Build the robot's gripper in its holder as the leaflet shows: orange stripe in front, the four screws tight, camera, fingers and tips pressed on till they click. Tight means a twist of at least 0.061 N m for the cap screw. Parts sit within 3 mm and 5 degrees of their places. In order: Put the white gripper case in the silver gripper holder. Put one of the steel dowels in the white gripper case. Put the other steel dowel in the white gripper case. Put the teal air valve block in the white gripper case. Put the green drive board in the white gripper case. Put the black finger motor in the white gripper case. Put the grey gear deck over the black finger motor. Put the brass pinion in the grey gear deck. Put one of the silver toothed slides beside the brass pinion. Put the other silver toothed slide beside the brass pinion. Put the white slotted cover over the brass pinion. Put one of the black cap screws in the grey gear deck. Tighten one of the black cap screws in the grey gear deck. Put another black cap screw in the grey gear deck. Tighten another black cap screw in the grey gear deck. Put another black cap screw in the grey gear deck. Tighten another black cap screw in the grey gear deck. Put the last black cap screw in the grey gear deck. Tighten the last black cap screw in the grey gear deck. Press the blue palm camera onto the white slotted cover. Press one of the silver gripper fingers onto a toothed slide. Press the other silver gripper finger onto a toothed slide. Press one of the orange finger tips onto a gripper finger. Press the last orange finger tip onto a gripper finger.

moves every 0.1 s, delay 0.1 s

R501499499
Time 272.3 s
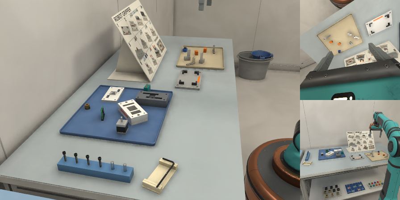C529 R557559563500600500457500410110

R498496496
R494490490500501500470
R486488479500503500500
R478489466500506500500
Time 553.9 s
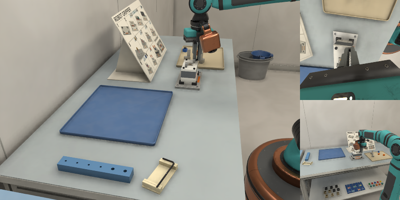C529 R545605525500600500599500514007

R501499500500546500500
R501499500500563500500
R501499500500566500500
R501499500500566500500
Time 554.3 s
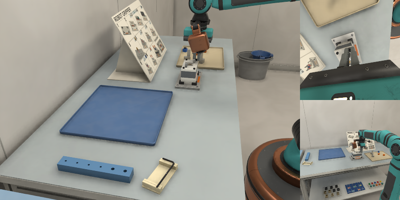C529 R545605525500600500592500462007

R501499500500567500500
R501499500500567501500
R501499500500567501500
R501499500500566501500
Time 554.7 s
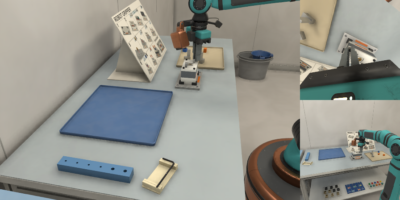C529 R545605525500600500535500406007

R501499500500566500500
R501499499500567500500
R501499499500567500500
R501499499500567500500
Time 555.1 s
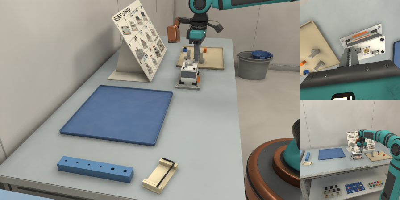C529 R545605525500600500456500410007

R501499499500566500500
R501499499500567500500
R501499499500567500500
R501499499500567500500
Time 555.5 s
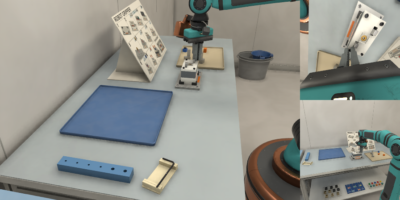C529 R545605525500600500405500470007

R501499499500566500500
R501499499499566500500
R501499499499567500500
R501499499499567500500
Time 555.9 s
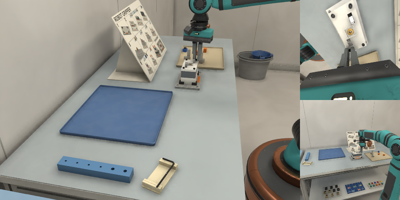C529 R545605525500600500413500549007

R501499499500567500500
R501499499500564500514
R501499499500546500505
R501499500499524500500
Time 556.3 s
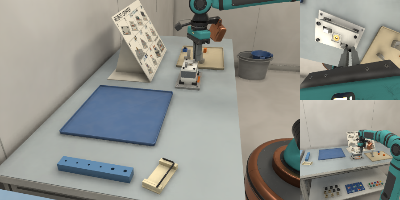C529 R545605525500600501466499594010

hold
R501498500
R501493500
R501486500500497500500
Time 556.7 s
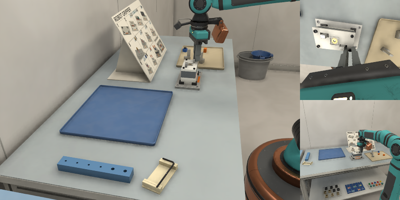C529 R545605525500600500487500599012

R501485500500480500500
R501487500500458500500
R501493499500441500500
R501496500500434500500
